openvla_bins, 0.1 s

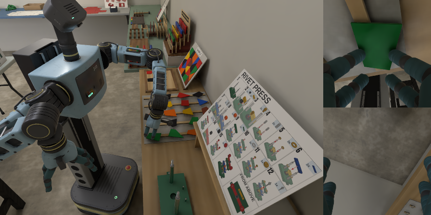R -280 202 574, 0 77 63, 86 -32 39, 112, tips 19 -66 131, 19 66 131, -19 66 131, -19 -66 131. L -60 136 970, -23 73 65, -18 62 -76, 27, tips 18 22 131, 19 -22 131, -19 -19 130, -19 19 131. Base. Camera 747, 0 -78 -63

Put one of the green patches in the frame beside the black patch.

128 128 128 128 128 128 255 128 128 128 128 128 128 128 128 128 128 128 128 128 127 128 128 128 128 28 128 128 128 128 128 128 128 128 128 128 128 128 128 128 128
